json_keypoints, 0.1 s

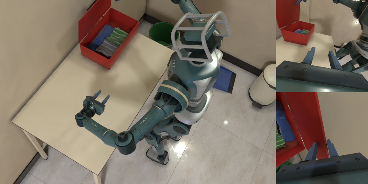R 741 -253 338, 74 1 -67, 67 2 74, 33. L 397 302 233, 1 -96 -28, -100 0 -1, 45. Base. Camera -70 940 1758, 18 -44 -88, -86 -50 7
{"right": {"points": [652.6, -253.8, 418.5, 723.5, -253.7, 318.1, 759.1, -252.5, 357.3]}, "left": {"points": [396.1, 417.3, 267.2, 364.2, 302.2, 232.8, 429.6, 302.5, 233.2]}, "base": [0.0, 0.0, 0.000]}

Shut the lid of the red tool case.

{"right": {"points": [642.3, -254.1, 420.5, 713.2, -254.1, 320.1, 748.8, -252.8, 359.3]}, "left": {"points": [396.0, 417.2, 267.4, 364.1, 302.0, 232.9, 429.5, 302.3, 233.4]}, "base": [0.0, -0.1, 0.000]}
